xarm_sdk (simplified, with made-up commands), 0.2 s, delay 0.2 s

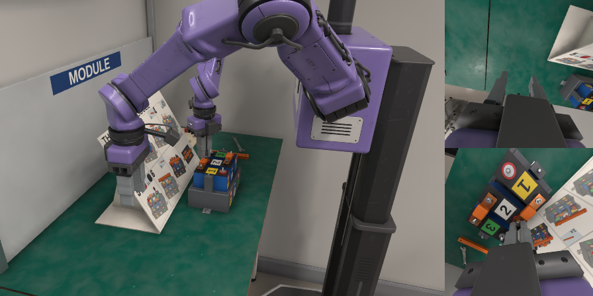R 386 -27 937, 0 0 -100, 68 73 0, 9. L 467 337 1013, 0 0 -100, -3 -100 0, 46. Base. Camera 195 943 1435, 12 -89 -44, -99 -15 3
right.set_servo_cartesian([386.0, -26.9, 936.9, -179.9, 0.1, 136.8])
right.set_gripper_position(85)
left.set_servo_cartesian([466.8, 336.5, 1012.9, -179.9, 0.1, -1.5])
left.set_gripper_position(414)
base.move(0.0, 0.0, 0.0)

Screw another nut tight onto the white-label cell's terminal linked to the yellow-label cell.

right.set_servo_cartesian([377.5, -30.1, 936.7, -180.0, 0.2, 85.5])
right.set_gripper_position(64)
left.set_servo_cartesian([466.7, 336.7, 1012.9, -179.9, 0.2, -1.5])
base.move(0.1, 0.0, 0.0)
